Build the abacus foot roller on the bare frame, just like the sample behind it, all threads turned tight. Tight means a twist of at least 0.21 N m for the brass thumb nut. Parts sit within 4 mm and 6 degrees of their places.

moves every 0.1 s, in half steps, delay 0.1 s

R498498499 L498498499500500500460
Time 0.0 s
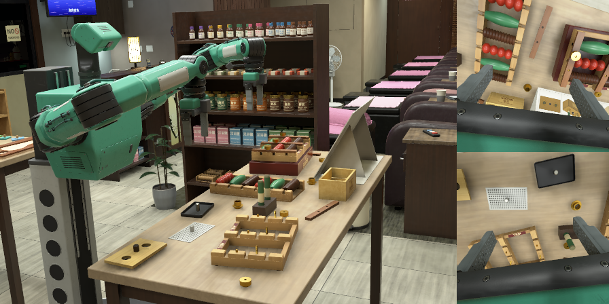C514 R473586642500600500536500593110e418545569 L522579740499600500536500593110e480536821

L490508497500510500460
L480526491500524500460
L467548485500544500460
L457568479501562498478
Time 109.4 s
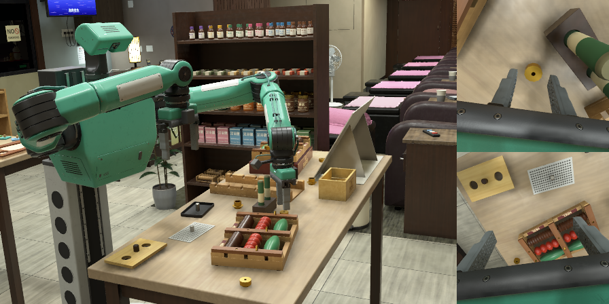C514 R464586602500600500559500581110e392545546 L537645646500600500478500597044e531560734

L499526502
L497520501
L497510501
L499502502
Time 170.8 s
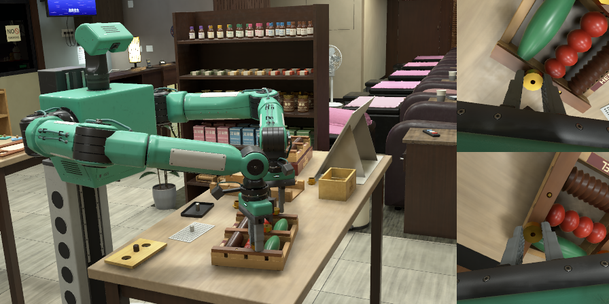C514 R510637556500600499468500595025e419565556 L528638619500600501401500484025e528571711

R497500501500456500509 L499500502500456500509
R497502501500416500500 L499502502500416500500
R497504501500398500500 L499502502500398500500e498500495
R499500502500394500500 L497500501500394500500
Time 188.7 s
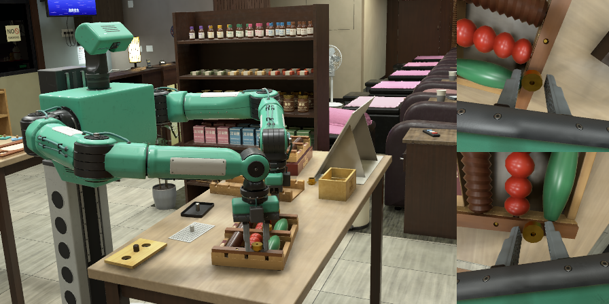C514 R511638556500600499598500522034e418573555 L528639620500600501493499600034e528572711

R496498503500394500500 L497498501500394500500
R497498501500392500500e505504503 L497498501498394499500e498496495
R498498499500400500500 L499498502498400499500
R499496502500438500500 L499496502500436500500
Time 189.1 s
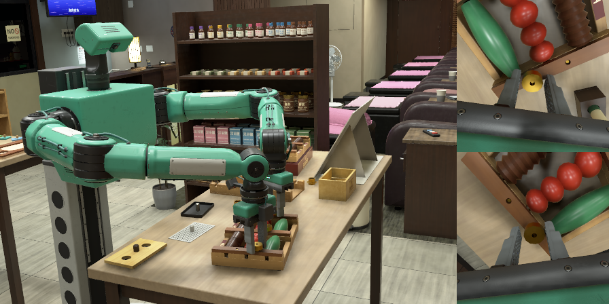C514 R510638556500600500555500584034e418574555 L528639619500600500426500567034e528571711

R499496502500476500500
hold
hold
R497498501500544500466 L499498502500544500466
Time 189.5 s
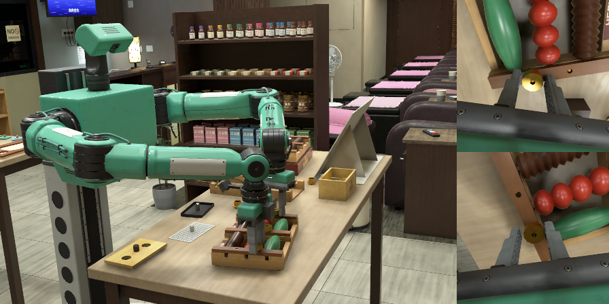C514 R511638556500600500546500589034e418574555 L528639620500600501419499559034e528571711

R496498503500588500500 L499498502500586500500e498500495
R499498502500606500500 L499498502500606500500
R497498501500608500500 L499498502500608500500
R497498501500608500500 L499498502500608500500e499508497
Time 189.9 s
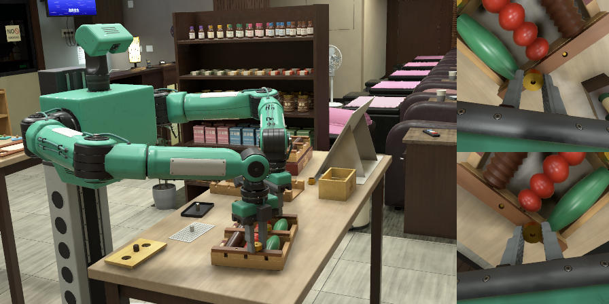C514 R511638556500600500592500539025e418573555 L528639619500600501476499597026e528571711

R497498501500608500500 L498498504500608500500
R497498501500606500500 L498498504500606500500e499506497
R499498502500606500500 L498498504500606500500
R499498502500608500500e509504505 L498498504500608500500e499502497
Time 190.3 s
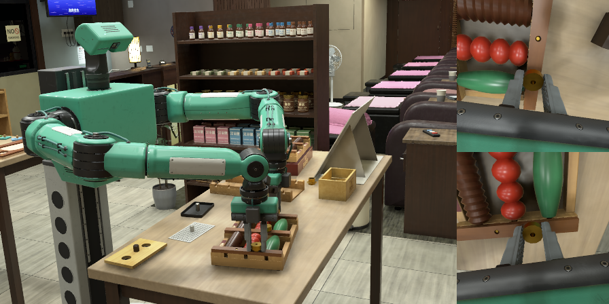C514 R510638556500600500593500462025e417572555 L528639619500600501551499586026e528572711

R500498500502608501500 L497498505500608500500
R500498500502608501500 L499498506500608500500
R498498499500608500500e510494507 L499500506500606500500e501504498
R498498499499608502500 L502498505500606500500
